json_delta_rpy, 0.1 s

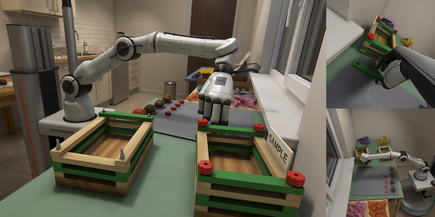R 763 -232 59, 0 0 -100, -18 -98 0, 29, tips 21 41 177, 33 92 178, 9 92 178, -14 57 94, -31 55 85. Base. Camera 689 -908 347, -18 93 -32, 98 20 4

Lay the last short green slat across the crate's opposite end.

{"arm": {"position": {"x": 0.1, "y": 0.6, "z": -4.9}, "grip": 0.21}}
